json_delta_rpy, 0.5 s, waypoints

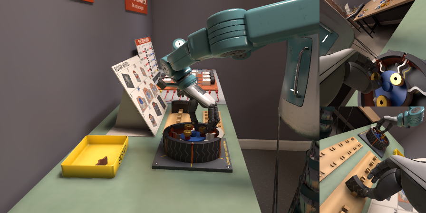R 494 -357 93, 0 0 -100, 1 100 0, 24, tips 15 27 125, 24 66 125, 7 66 125. L 404 51 78, 0 -2 -100, 94 -35 1, 17, tips 16 -31 124, 24 -63 125, 6 -63 125. Base. Camera 421 888 387, 13 -95 -27, -99 -13 -2

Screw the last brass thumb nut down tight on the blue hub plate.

{"right": {"position": {"x": -0.1, "y": 0.0, "z": 0.2}, "thumb": {"thumb_x": 0.1, "thumb_y": 0.1, "thumb_z": 0.0}, "index": {"index_x": -0.1, "index_y": 0.4, "index_z": 0.0}, "middle": {"middle_x": 0.0, "middle_y": -0.1, "middle_z": 0.0}}, "left": {"position": {"x": -1.1, "y": -0.1, "z": 0.2}, "rotation": {"roll": 0.6, "pitch": 0.1, "yaw": -18.8}, "grip": 0.02, "thumb": {"thumb_x": -2.2, "thumb_y": -13.5, "thumb_z": -4.0}, "index": {"index_x": -1.3, "index_y": 5.7, "index_z": -2.5}, "middle": {"middle_x": -0.3, "middle_y": 7.4, "middle_z": -2.9}}, "base": {"forward": 0.1, "left": -0.2, "turn_left": 0.0}}
